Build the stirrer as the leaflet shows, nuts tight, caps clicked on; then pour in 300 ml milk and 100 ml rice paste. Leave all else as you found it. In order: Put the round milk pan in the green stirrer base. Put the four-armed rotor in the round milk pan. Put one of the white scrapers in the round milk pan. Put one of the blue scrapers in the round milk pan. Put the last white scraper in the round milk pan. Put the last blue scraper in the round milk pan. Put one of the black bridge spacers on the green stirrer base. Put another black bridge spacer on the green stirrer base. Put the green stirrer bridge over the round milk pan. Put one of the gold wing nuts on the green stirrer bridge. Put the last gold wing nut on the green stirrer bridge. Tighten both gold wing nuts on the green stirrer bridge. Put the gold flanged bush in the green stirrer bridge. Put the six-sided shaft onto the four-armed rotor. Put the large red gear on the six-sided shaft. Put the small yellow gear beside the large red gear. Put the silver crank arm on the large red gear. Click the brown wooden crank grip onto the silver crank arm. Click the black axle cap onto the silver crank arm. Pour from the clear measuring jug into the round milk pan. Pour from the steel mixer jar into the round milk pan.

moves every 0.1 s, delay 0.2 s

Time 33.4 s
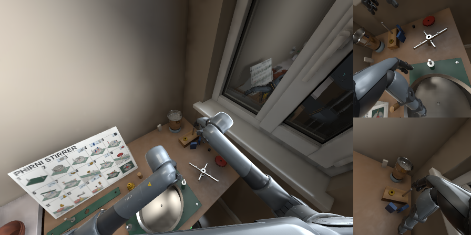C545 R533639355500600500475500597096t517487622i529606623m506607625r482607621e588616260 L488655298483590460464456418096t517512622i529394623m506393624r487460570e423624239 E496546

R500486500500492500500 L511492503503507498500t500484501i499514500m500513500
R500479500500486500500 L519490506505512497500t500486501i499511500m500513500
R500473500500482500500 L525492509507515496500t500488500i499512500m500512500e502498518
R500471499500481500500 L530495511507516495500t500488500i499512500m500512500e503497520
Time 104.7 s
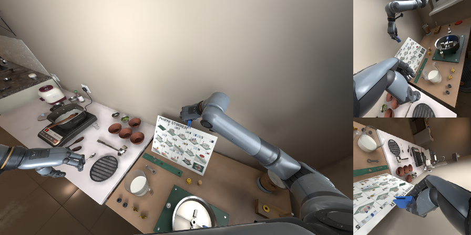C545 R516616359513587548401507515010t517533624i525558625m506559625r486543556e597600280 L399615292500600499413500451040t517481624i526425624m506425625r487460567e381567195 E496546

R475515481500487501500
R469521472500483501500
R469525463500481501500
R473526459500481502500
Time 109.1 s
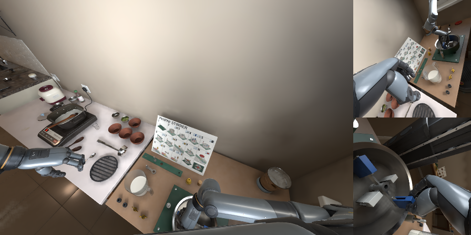C545 R506682265456588520462503407010t517533624i525558625m506559625r486543556e609601253 L399615292500600499413500451040t517481624i526425624m506425625r487460567e381567196 E496546

R500505500
R500503500
hold
hold
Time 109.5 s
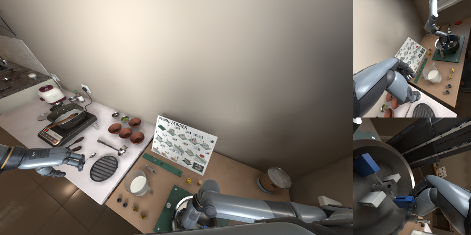C545 R506685265456588520462503407010t517533624i525558625m506559625r486543556e608602253 L399615292500600499413500451040t517481624i526425624m506425625r487460567e381567195 E496546

R500500500
hold
R500501500
R500503500
R500507500
R500513500
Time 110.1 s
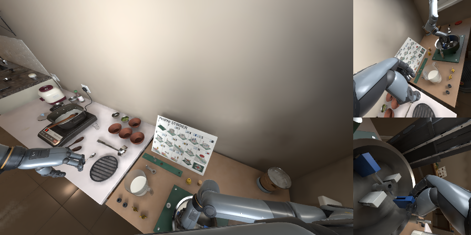C545 R506685265456588520462503407010t517533624i525558625m506559625r486543556e608602253 L399615292500600499413500451040t517481624i526425624m506425625r487460567e381567195 E496546

R500518500
R500518500
R500515500
R500510500
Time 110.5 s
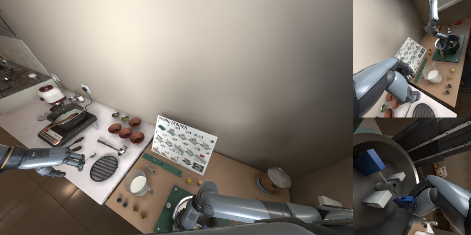C545 R506692265456588520462503407010t517533624i525558625m506559625r486543556e606605253 L399615292500600499413500451040t517481624i526425624m506425625r487460567e381567196 E496546

R500506499t503514496i499490497m500494497
Rt501505499i500497499m500498499
R501501500t500499500i500501500m500501500
Rt500499500i500501500m500501500
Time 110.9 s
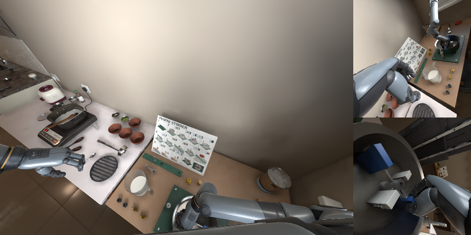C545 R506695265456587520462503407010t517532624i524558625m506559625r486543556e605606254 L399615292500600499413500451040t517481624i526425624m506425625r487460567e381567195 E496546

Rt500499500i500502500m500502500
Rt500498500i500502500m500502500
Rt501496500i501506500m500504500r500499502
Rr500499505
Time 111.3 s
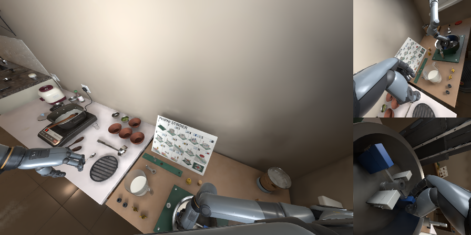C545 R506695265456588520462503407014t516530624i525561626m506561625r486543556e605606254 L399615292500600499413500451040t517481624i526425624m506425625r487460567e381567196 E496546

Rt500500499i500503500r500499505
Ri500500499r500499505
Rt500502500r500499505
Rr500499504
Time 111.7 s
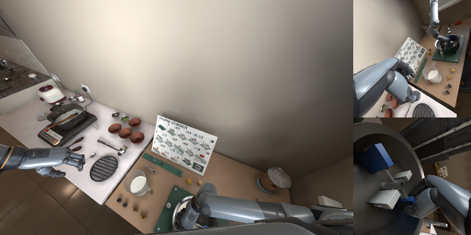C545 R506695265456588520462503407022t517527624i525566626m506565625r487542560e605606254 L399615292500600499413500451040t517481624i526425624m506425625r487460567e381567196 E496546

Rr500499503
hold
hold
R500494500r500500501 L499500506500498500500
R500487500 L497501513500496500500
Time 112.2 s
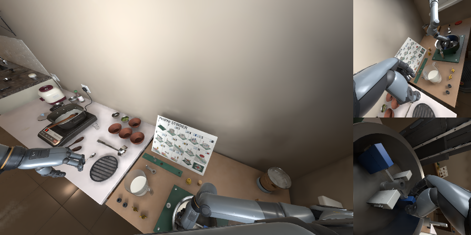C545 R506695265456588520462503407019t517529624i525565625m506565625r487540566e605606254 L399615292500600499413500451040t517481624i526425624m506425625r487460567e381567196 E496546

R498475503500502499500 L494506524500492499500
R496466508499505498500 L492513533501488499500
R492460517498510498500e505495498 L489523539501486499500
R488459526497514497500e501499500 L488533539501485499500
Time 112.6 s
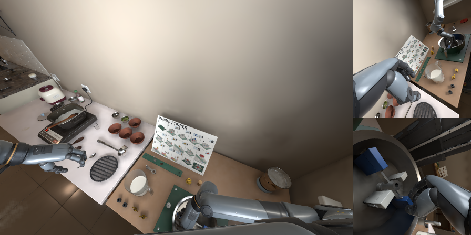C545 R506689266457588521461503408019t517529624i525565625m506565625r487540567e606604254 L398616298501600499416500445040t517481624i526425624m506425625r487460567e379567200 E496546

R486460533497516496500 L487541535502484499500
R484462538497517495500 L487545529503484499500
R485464540496518495500 L487549520502484500500e499512514
R487463540495518496500 L488551512502484500500e501514508
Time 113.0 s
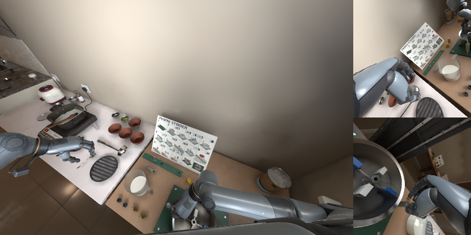C545 R502672276466590525445502417019t517529624i525565625m506565625r487540567e607603254 L393630313502600500430502429040t517481624i526425624m506425625r487460567e375566211 E496546

R489463541495518496500 L490549502503485500500
R490463542496518497500 L492544495502487500500
R492463541496518497500 L495532492502490500500
R494462542495519497500e484503522 L497520492502494500500
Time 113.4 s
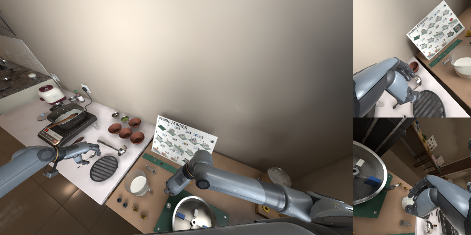C545 R496656294479594526425502434019t517529624i525565625m506565625r487540567e602606262 L388651319502600503448504415040t517481624i526425624m506425625r487460567e375572215 E496546

R497461542495519498500 L498509495501497500500
R499461541495518498500
R502461540494518498500
R504461540494518499500 L501500500
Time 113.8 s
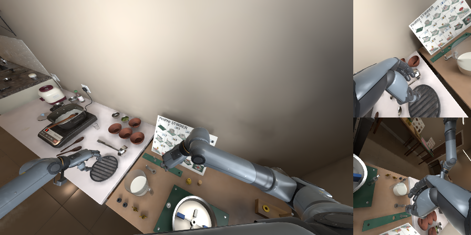C545 R494640312490597524409501458019t517529624i525565625m506565625r487540567e596606272 L387660317502600505457506410040t517481624i526425624m506425625r487460567e377576213 E496546

R508460539495518499500
R511459537495518499500
R514459535494518500500
R517458534494518501500
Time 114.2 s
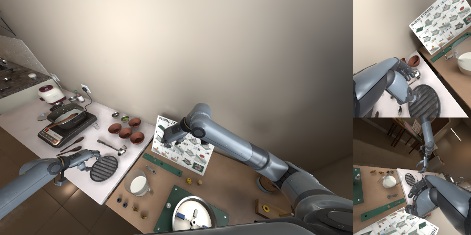C545 R496623329498599517401501484019t517529624i525565625m506565625r487540567e591602283 L387660316502600505457505410040t517481624i526425624m506425625r487460567e377576213 E496546

R522458532494518501500
R525460529494518501500
R527462525495517501500e502486510
R527466519496515501500
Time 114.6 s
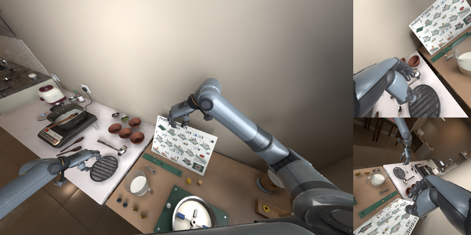C545 R505602346501600506401500515019t517529624i525565625m506565625r487540567e590594293 L387660316502600505457505410040t517481624i526425624m506425625r487460567e377576213 E496546

R521475513497511501500
R514485507498507500500
R507493503
hold
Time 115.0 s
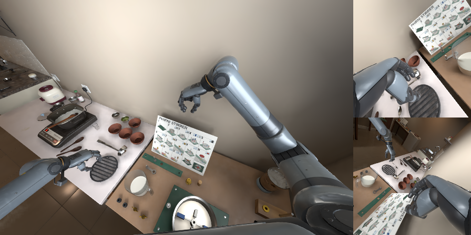C545 R514590353500600501406499533019t517529624i525565625m506565625r487540567e591590295 L387661316502600505457505410040t517481624i526425624m506425625r487460567e377576213 E496546

hold
hold
B497500498
R500500500 B487500492
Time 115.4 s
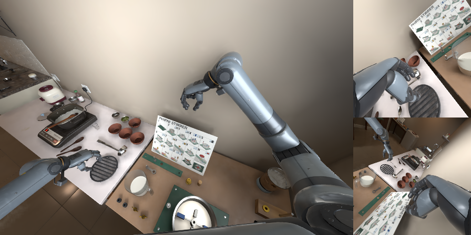C545 R516589353500600500406500535019t517529624i525565625m506565625r487540567e592589295 L387661316502600505457505410040t517481624i526425624m506425625r487460567e377576213 E496546

B474500482
B461501472
L502497495 B450502464
R503497493 B442502460
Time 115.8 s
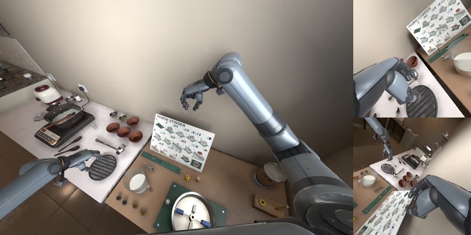C546 R516589353500600500406501535019t517529624i525565625m506565625r487540567e592589293 L387661316503600504457505410040t517481624i526425624m506425625r487460567e378576211 E496546

B438502459
R500500499500501500500 B439502459
B442502461
B449502465
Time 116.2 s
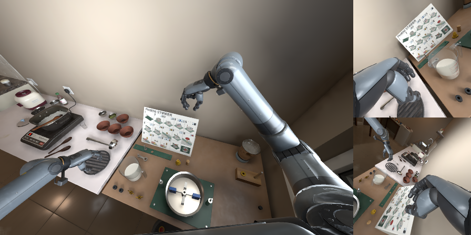C545 R516588354500600500407500536019t517529624i525565625m506565625r487540567e591589296 L387660317502600505457505410040t517481624i526425624m506425625r487460567e376577214 E496546

R499500502 B458502473
B470501481
R498501504 L499501502 B484501492
R497502505
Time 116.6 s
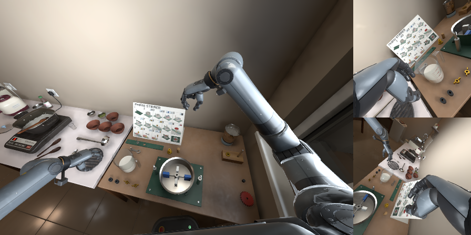C545 R516588354500600500407500536019t517529624i525565625m506565625r487540567e591589298 L387660317502600505457506410040t517481624i526425624m506425625r487460567e377577215 E496546

hold
hold
L500500500
hold
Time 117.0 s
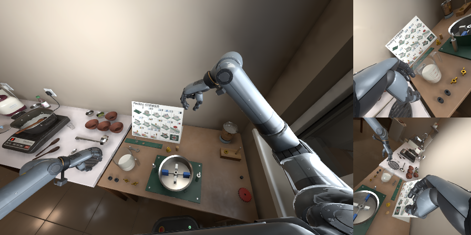C545 R516589353500600500407500536019t517529624i525565625m506565625r487540567e592589294 L387661316502600505457505410040t517481624i526425624m506425625r487460567e378576212 E496546

hold
hold
hold
hold
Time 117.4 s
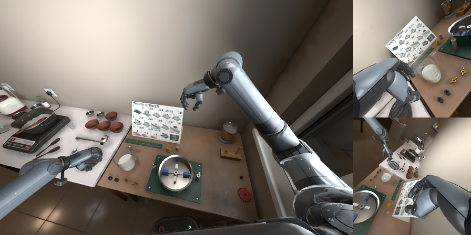C545 R515588354500600500407500536019t517529624i525565625m506565625r487540567e592589296 L387660317502600505457506410040t517481624i526425624m506425625r487460567e377576214 E496546

hold
R501501499 L501501499 B500500500
R501505498e500506500 L500505499e500506500
R500512499e500513500 L500512500e500513500
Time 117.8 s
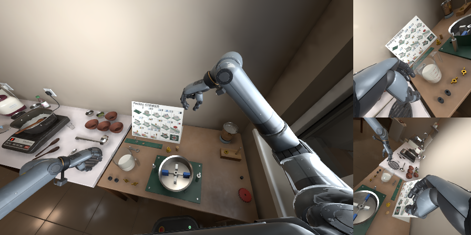C545 R516589353500600500407500536019t517529624i525565625m506565625r487540567e592589295 L387661316502600505457505410040t517481624i526425624m506425625r487460567e377577213 E496546

R499519501e500519500 L500519500e500519500
R499524502e500522499 L500524501e500522500
R500527500e501524498 L500527500e501525501
R500523499e501522499 L500523500e500523500
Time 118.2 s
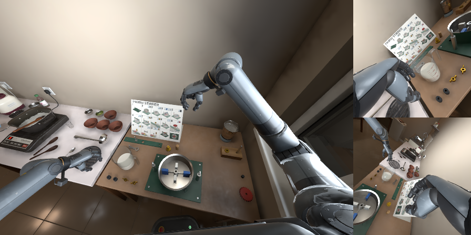C545 R515590353500600500407500536019t517529624i525565625m506565625r487540567e592589295 L387662316502600505457505410040t517481624i526425624m506425625r487460567e377577213 E496546

R500522499e500522500 L500522500e500522500
R500521500e500522500 L500521500e500521500
R500521500e500522500 L500521500e500521500
R500520500e500521500 L500520500e500521499
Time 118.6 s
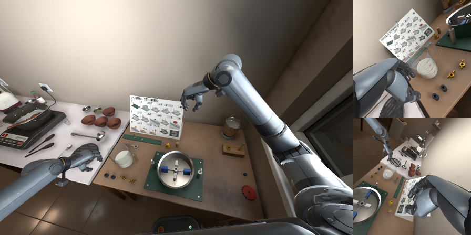C545 R515590353500600500407500536019t517529624i525565625m506565625r487540567e592588295 L387662317502600505457505410040t517481624i526425624m506425625r487460567e377576213 E496546

R500521500e500521500 L500521500e500521500
R500522500e500521500 L500522500e500522500
R500521500e500521500 L500520500e500521500
R500519500e500520500 L500519500e500520499
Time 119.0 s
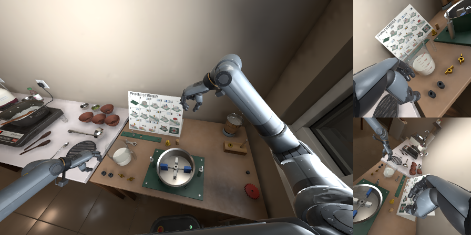C545 R515590353500600500407500536019t517529624i525565625m506565625r487540567e592589294 L387662316502600505457505410040t517481624i526425624m506425625r487460567e377576213 E496546

R500519500e500520500 L500520500e500520500
R500517500e500519501 L500517500e499518499
R500511500e499516503 L500511500e499514499
R501504500
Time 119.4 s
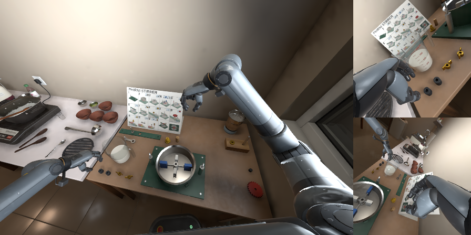C545 R515590353500600500407500536019t517529624i525565625m506565625r487540567e592589294 L387662316502600505457505410040t517481624i526425624m506425625r487460567e377576213 E496546

hold
L500500499
hold
hold
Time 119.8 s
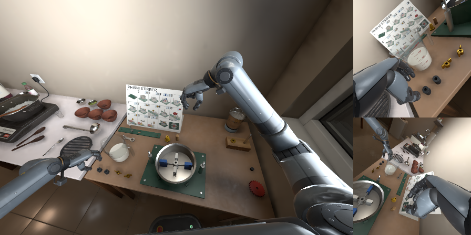C545 R515588354500600500407500536019t517529624i525565625m506565625r487540567e592589295 L387660316502600505457505410040t517481624i526425624m506425625r487460567e377576213 E496546

L498501497
L496500493
L496500491
R500500499 L496501492
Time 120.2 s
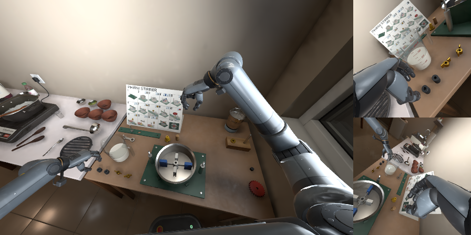C545 R516588353500600500407500536019t517529624i525565625m506565625r487540567e592589295 L386661315502600505457505410040t517481624i526425624m506425625r487460567e377576212 E496546

L497501495
hold
hold
hold
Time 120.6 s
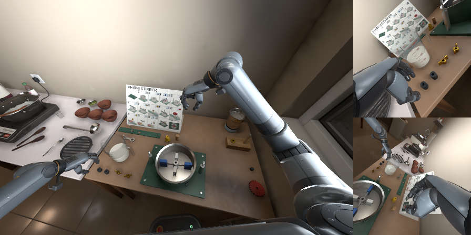C545 R515588353500600500407500536019t517529624i525565625m506565625r487540567e592589295 L385661313502600505457506410040t517481624i526425624m506425625r487460567e377575210 E496546

hold
L505507499
L510514499
L511521499
L509524499
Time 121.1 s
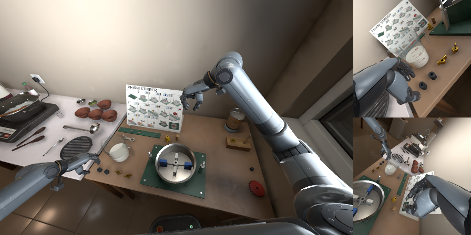C545 R515588353500600500407500536019t517529624i525565625m506565625r487540567e592589295 L387664313502600505457505410040t517481624i526425624m506425625r487460567e378577211 E496546

L505522499
L501515500
L500507500
hold
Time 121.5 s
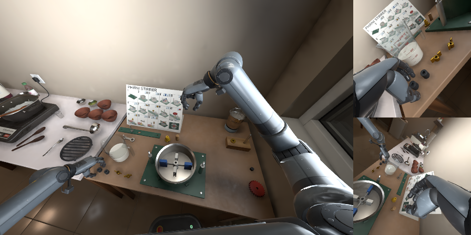C545 R515588353500600500407500536019t517529624i525565625m506565625r487540567e592589295 L389672312502600505457505410040t517481624i526425624m506425625r487460567e379582212 E496546

hold
Lt500496500i500502500m500503500
Lt501494500i500504500m500505500
Lm500505500
Lt500494500i500504500m500505500
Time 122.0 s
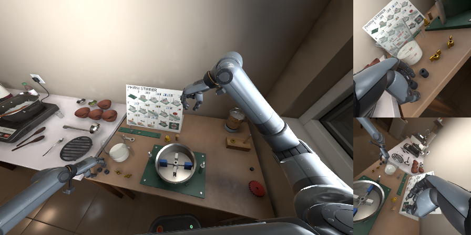C545 R515589353500600500407500536019t517529624i525565625m506565625r487540567e592589295 L389673312502600505457505410038t516480624i526426624m506426625r487460567e380583212 E496546

Lt500495500i500504500m500505500
Lt500495500i500504500m500505500
Lt500495500i500504501m500505500
Lt500495500i500504501m500505500
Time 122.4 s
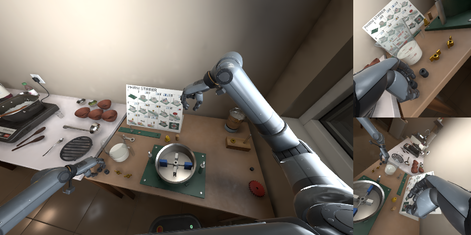C545 R515589353500600500407500536019t517529624i525565625m506565625r487540567e592589295 L389673312502600505457505410027t517475624i526430624m506432625r487460567e380583212 E496546

Lt500495500i500505500m500505500
Lt500494500i499507500m500506500
Lt500500499i499507499m500500499
Lt500500499i499506500
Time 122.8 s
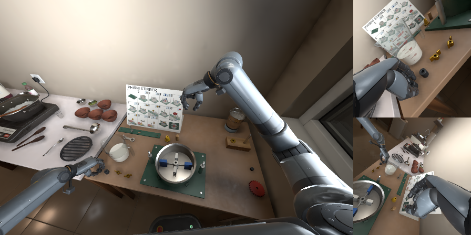C545 R515588353500600500407500536019t517529624i525565625m506565625r487540567e592589295 L389673312502600505457505410017t517470624i525436625m506438625r487460567e380583212 E496546

Lt500496499i500502500m500503499
Lt501491498i500502499m500505499r500500499
Lt501487497i500503498m500507498r500500497
Lt501486497i500505498m500507498
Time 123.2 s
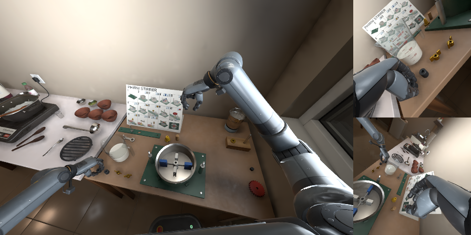C545 R515589353500600500407500536019t517529624i525565625m506565625r487540567e592589295 L389673312502600505457505410015t516471624i525440625m506438625r487460567e380583212 E496546

Lr500500497
Lr500500497
Lm500507497r500500497
hold
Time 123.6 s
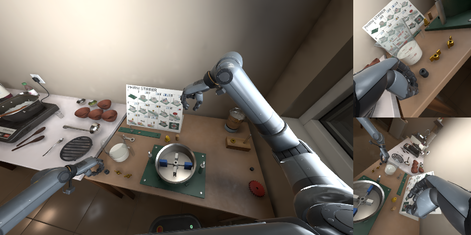C545 R515589353500600500407500536019t517529624i525565625m506565625r487540567e592589295 L389673312502600505457505410013t517469624i525440625m506438625r487460564e380583212 E496546

Lt501487496i500506498r500500497
Le498497503
Le492486509
Lr500499498e486474516
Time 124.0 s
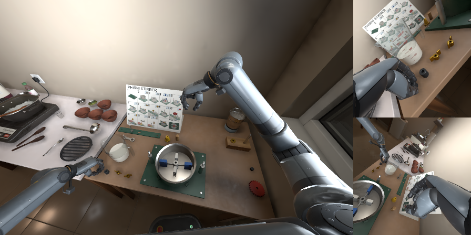C545 R515589353500600500407500536019t517529624i525565625m506565625r487540567e592589295 L389673312502600505457505410013t517468624i525440625m506438625r487460559e379582212 E496546

L500501500e486472519
Le488473521
Lr500499499e491476521
Le493477521
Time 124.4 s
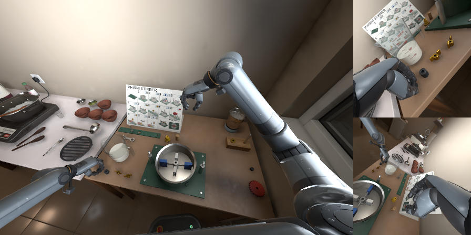C545 R515588353500600500407500536019t517529624i525565625m506565625r487540567e592589295 L389673312502600505457505410012t517468624i525440625m506438625r487459558e375574217 E496546

Le495481519
Le496482519
L500501500e498486517
L499501500e499490513
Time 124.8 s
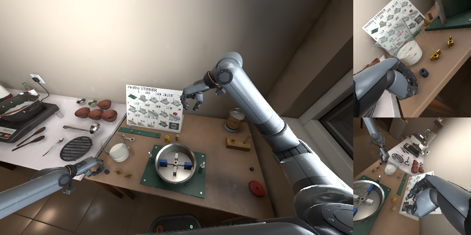C545 R515588353500600500407500536019t517529624i525565625m506565625r487540567e592589295 L389673312502600505457506410012t517468624i525440625m506438625r487458557e371561228 E496546

Le499494507
hold
hold
hold
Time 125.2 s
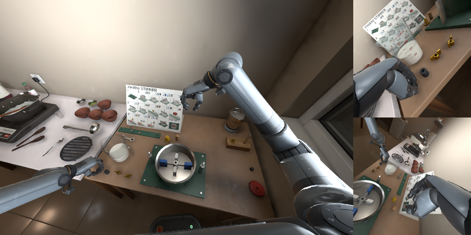C545 R515588353500600500407500536019t517529624i525565625m506565625r487540567e592589295 L389673312502600505457506410012t517468624i525440625m506438625r487458557e371558232 E496546

hold
L501501500
Le501508491
Le502516484
L501501499e503519482
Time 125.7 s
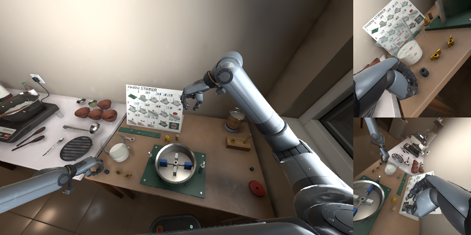C545 R515588353500600500407500536019t517529624i525565625m506565625r487540567e592589295 L389673312502600505456505410012t517468624i525440625m506438625r487458557e371558232 E496546

Le504520482
Le506523480
L500501501e508526480
Le511530478
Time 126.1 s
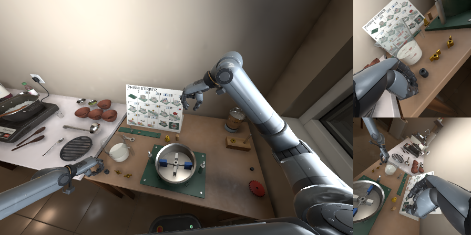C545 R515588353500600500407500536019t517529624i525565625m506565625r487540567e592589295 L389673312502600505457505410012t516468624i525440625m506438625r487458557e373567222 E496546

Le514532478
Le516533480
Le519534482
L499500500e522535484
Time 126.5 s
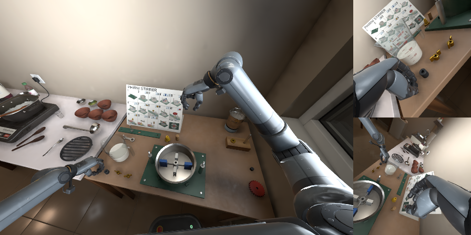C545 R515588353500600500407500536019t517529624i525565625m506565625r487540567e592589295 L389673312502600505457505410012t516468624i525440625m506438625r487458557e376577216 E496546

Le525535487
Le527535490
Le526532494
L500498500e516519497
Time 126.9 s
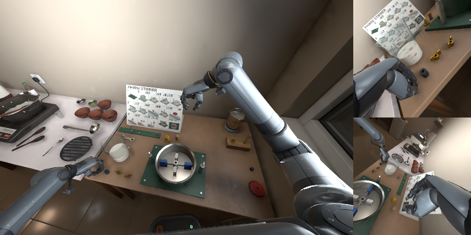C545 R515589353500600500407500536019t517529624i525565625m506565625r487540567e592589295 L389673312503600505457505410012t516468624i525440625m506438625r487458557e389595208 E496546

L500495500500501500500e505504499
L500487498500503500500e497494497
L503478494500505500500
L507467488499508501500
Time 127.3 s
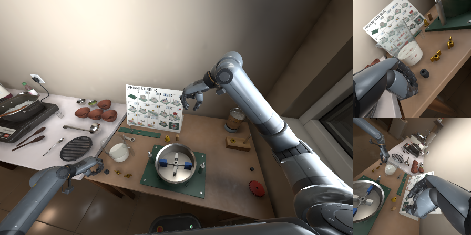C545 R515589353500600500407500536019t517529624i525565625m506565625r487540567e592589295 L389672312503600505456505410012t517468624i525440625m506438625r487458557e393600207 E496546

L512459484499511500500
L521457484500513500500
L529459486500514500500
L537462490499514500500
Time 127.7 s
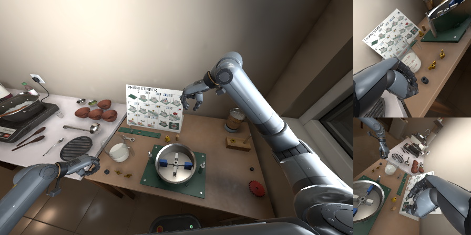C545 R515589353500600500407500536019t517529624i525565625m506565625r487540567e592589295 L394654306502600504443505418012t517468624i525440625m506438625r487458557e389591200 E496546

L543467496499514499500
L547471502500514499500
L550475507500513499500
L551479511499511500500
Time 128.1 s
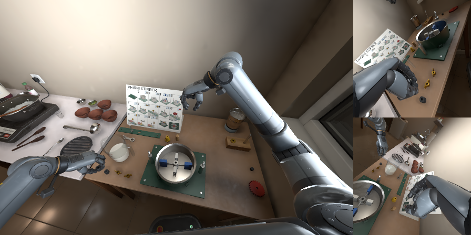C545 R515589353500600500407500536019t517529624i525565625m506565625r487540567e592589295 L409641304503600503429505430012t517468624i525440625m506438625r487458557e387586199 E496546

L551481514499509500500
L551484516500506499500
L551487518500504499500
L551491520
